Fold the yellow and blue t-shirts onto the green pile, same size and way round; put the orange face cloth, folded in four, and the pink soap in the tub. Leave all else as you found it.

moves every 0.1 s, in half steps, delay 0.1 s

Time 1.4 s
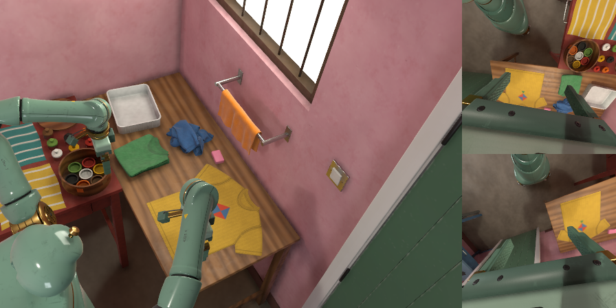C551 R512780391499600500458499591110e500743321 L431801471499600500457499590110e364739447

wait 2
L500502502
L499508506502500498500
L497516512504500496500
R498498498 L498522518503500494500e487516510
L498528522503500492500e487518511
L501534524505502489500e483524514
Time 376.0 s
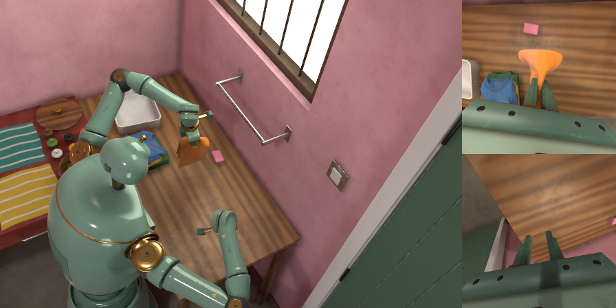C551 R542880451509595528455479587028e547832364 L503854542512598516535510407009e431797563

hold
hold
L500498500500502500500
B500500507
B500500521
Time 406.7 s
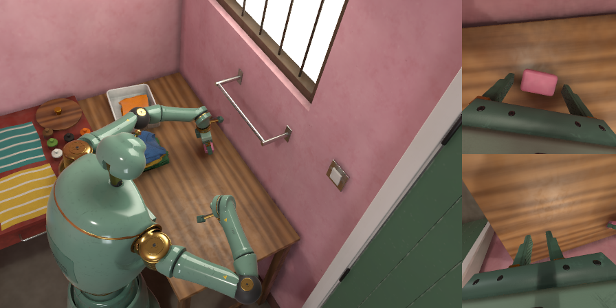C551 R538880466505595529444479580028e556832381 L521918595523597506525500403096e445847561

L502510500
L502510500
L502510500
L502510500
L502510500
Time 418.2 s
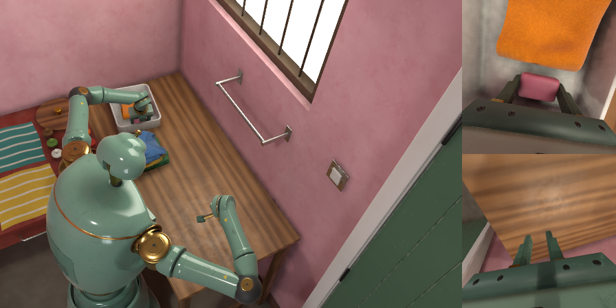C551 R538880466505595529444479580028e556833381 L433921623491597522593500538069e384838574

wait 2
R500498500500500500540 L500500500500500500528
R500500498500500500540
R500500498500500500540
R498500498500500500530 L500498498
R498498500
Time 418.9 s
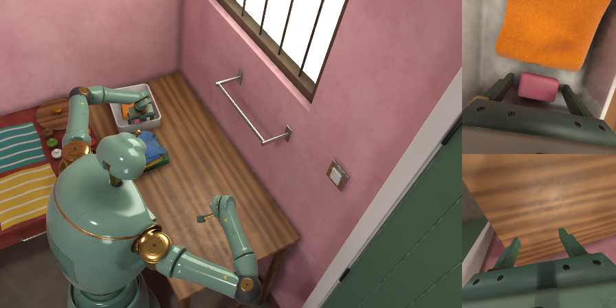C551 R538880466505596529444479580097e556833381 L433921623491597522593500538097e384838574

hold
hold
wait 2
L500484498
L500468498
L502446496502500502500
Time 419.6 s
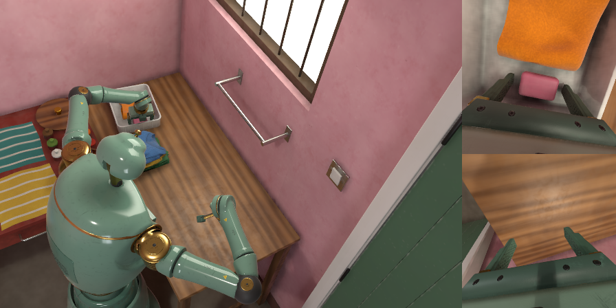C551 R538880466505596529444479580097e556832381 L434917623491597522593500538097e383837574

L501432494
L503424492500506502500
L505424491500512500500
L509426489500516500500
L511426489500520502500
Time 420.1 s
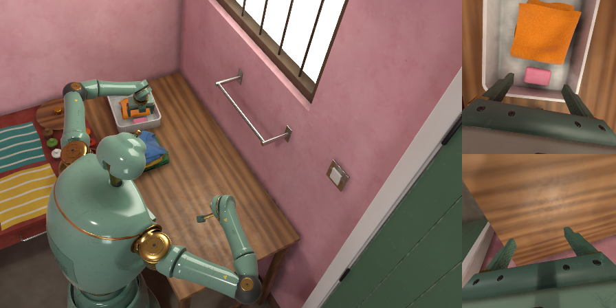C551 R538880466505596529444479580097e556832381 L435899621493597524595500531097e378830572

L513426487498524502500
L513428487498526500500
L513432487498526500500
L514438484498526500500
L518444484498528502500e501472494
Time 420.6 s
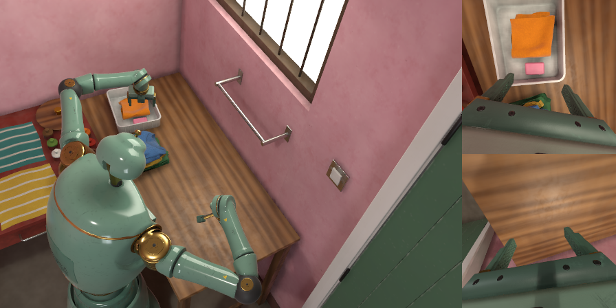C551 R538880466505596529444479580097e556832381 L439880617498597524600500507097e376824571

L520448482498530502500
L520450482496532502500
L520454482496532500500
L522456481496532500500
L522456479496532500500
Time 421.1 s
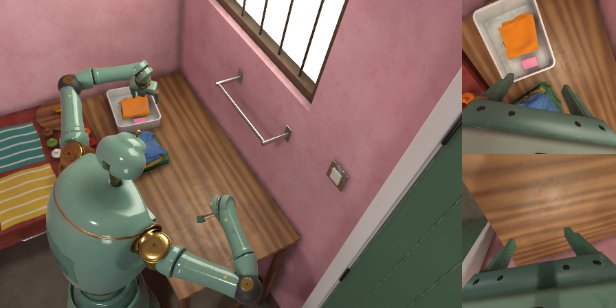C551 R538880466505596529444479580097e556832381 L445868612504598521598501478097e378819570

L522454479496532502500
L520456480496532502500
L522456481496532500500
L520456482496530500500
L516462484496526500500
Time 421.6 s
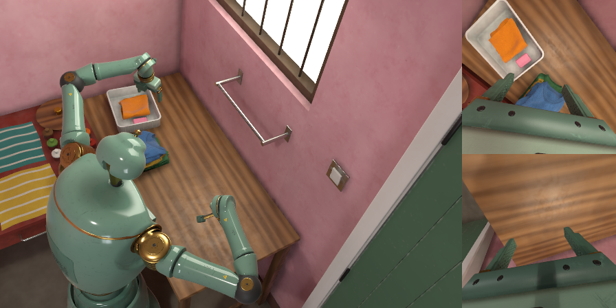C551 R538880466505596529444479580097e556832381 L451856608509598516587501451097e381813569

L513472487498520500500
L507484493498510500500
hold
hold
hold
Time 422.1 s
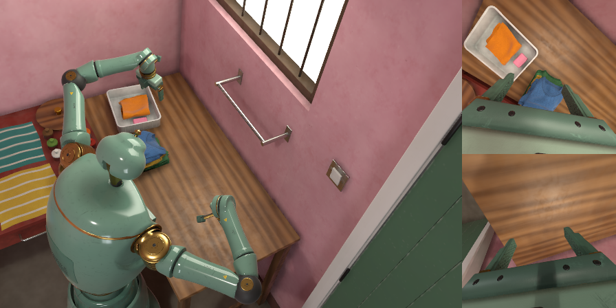C551 R538880466505596529444479580097e556832381 L452852606510599514582500443097e383811569

hold
hold
hold
hold
hold
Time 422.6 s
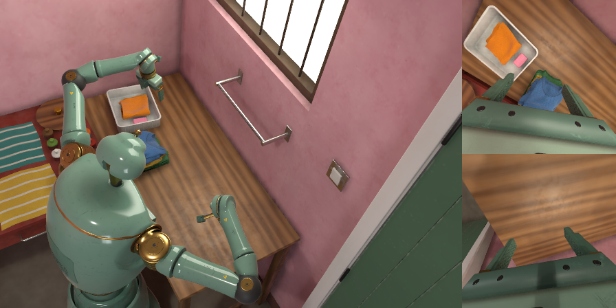C551 R538880466505596529444479580097e556832381 L452852606510599514582500443097e383811569

hold
hold
hold
hold
hold
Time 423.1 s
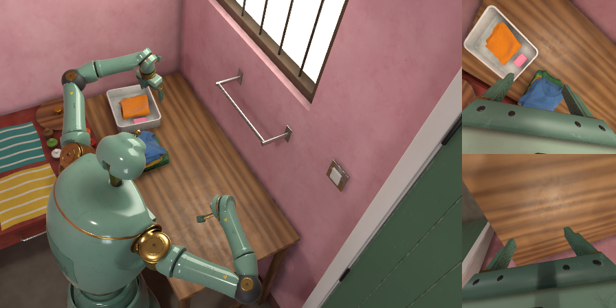C551 R538880466505596529444479580097e556832381 L452852606510599514582500443097e383811569

done
